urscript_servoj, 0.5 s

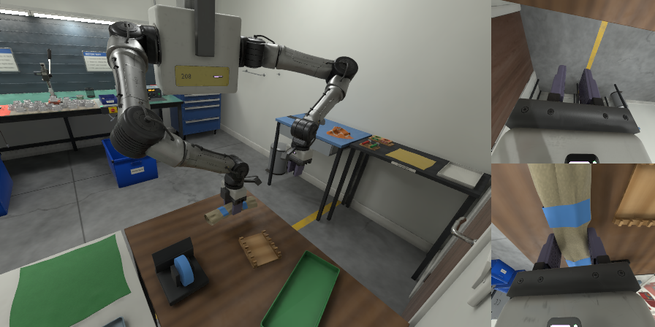R joints 63 9 -117 92 59 -63 -2, 356 20 89, 0 0 -100, 99 17 0, 45. L joints 83 56 -124 119 64 -59 -10, 379 280 209, 0 0 -100, -99 -14 0, 25. Torso joints 569. Base. Camera 938 -286 644, -75 45 -48, 47 88 8
servoj([1.1027, 0.1510, -2.0493, 1.6034, 1.0283, -1.0984, -0.0367]) # right
rq_move(132) # right
servoj([1.4504, 0.9722, -2.1571, 2.0836, 1.1233, -1.0288, -0.1716]) # left
rq_move(187) # left
set_torso([0.569])
set_base([0.000, 0.000, 0.0000])

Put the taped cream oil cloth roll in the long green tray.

servoj([1.1013, 0.1487, -2.0479, 1.5968, 1.0302, -1.0956, -0.0419]) # right
rq_move(154) # right
servoj([1.4496, 0.9715, -2.1571, 2.0822, 1.1232, -1.0280, -0.1719]) # left
